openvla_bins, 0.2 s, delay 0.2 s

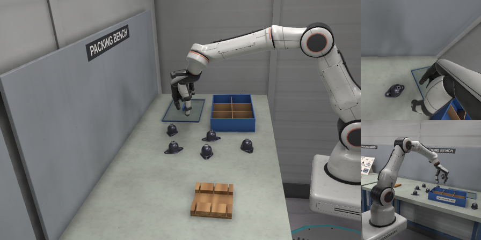R 9 -51 1443, 7 90 42, -48 -34 81, 36, tips 22 26 177, 22 104 178, 9 62 105, -14 57 94, -31 55 85. Base. Camera 655, -6 -91 -42

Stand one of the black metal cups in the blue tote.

119 140 126 127 122 126 58 128 129 129 128 132 129 128 128 129 127 128 129 128 128 129 128 128 128
